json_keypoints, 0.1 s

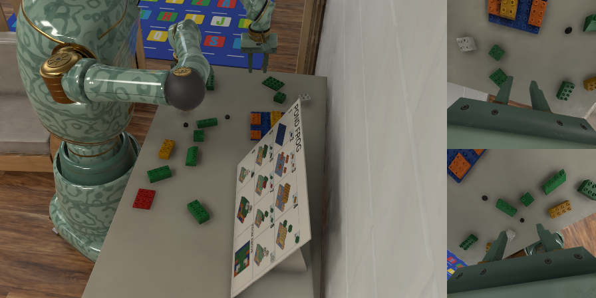R 354 -20 865, 0 -1 -100, -34 -94 1, 62. L 541 183 843, 1 -1 -100, -99 -11 -1, 36. Base. Camera 633 -1115 1790, -11 69 -71, 99 16 0
{"right": {"points": [354.4, -18.9, 985.3, 367.9, 18.4, 864.9, 340.4, -58.4, 865.7]}, "left": {"points": [539.2, 184.0, 963.0, 513.1, 179.8, 842.7, 568.4, 186.1, 843.3]}, "base": [0.0, 0.0, 0.000]}

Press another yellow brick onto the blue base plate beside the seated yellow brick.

{"right": {"points": [337.2, 29.8, 975.0, 355.5, 66.1, 854.9, 318.1, -6.5, 855.0]}, "left": {"points": [515.6, 230.3, 967.3, 488.4, 226.5, 847.2, 543.7, 232.8, 847.4]}, "base": [0.0, -0.1, 0.000]}
